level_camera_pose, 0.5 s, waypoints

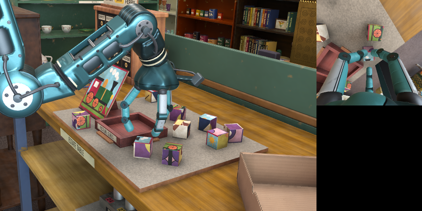R 3 326 788, -2 99 -11, -64 -9 -76, 38, tips 0 -14 152, 12 7 152, -47 27 152. Base. Camera 406, 1 33 95, 100 -4 0
R501582447498599489436491424038t500500500i500500500m500500500 B500500500

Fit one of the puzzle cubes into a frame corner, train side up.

R500583447500600500436500423037
